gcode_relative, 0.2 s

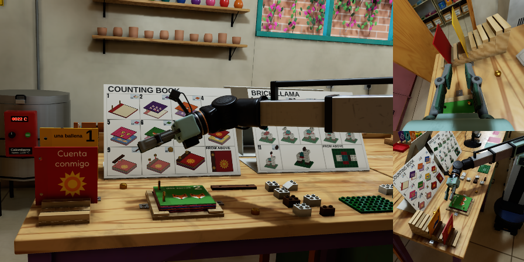R 776 -496 999, 93 9 -37, -3 -94 -33, 26. Camera 870 413 1202, -23 -96 -17, -97 23 5

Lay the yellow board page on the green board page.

G91 G1 X23.8 Y-3.9 Z4.6 A-8.2 B-0.7 C0.8 S26.0
